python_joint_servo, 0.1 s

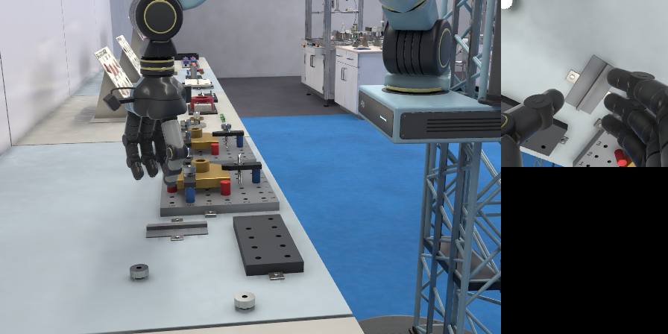R joints -52 40 -27 97 20 48 74, 649 371 137, 2 -3 -100, 55 -83 4, 45, tips 0 -35 176, 30 32 178, 0 33 178, -30 33 178. Torso joints 537. Base. Camera 521 1415 427, -4 -96 -27, -100 4 -1
arm.servo_j([-0.912, 0.690, -0.469, 1.695, 0.342, 0.838, 1.292])
arm.gripper.move(0.045)
arm.move_thumb(0.000, -0.035, 0.176)
arm.move_index(0.030, 0.032, 0.178)
arm.move_middle(0.000, 0.033, 0.178)
arm.move_ring(-0.030, 0.033, 0.178)
torso.move(0.537)
base.move(0.000, 0.000, 0.000)

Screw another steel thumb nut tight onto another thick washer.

arm.servo_j([-0.889, 0.735, -0.380, 1.570, 0.312, 0.883, 1.082])
arm.gripper.move(0.044)
arm.move_middle(0.000, 0.032, 0.178)
torso.move(0.536)
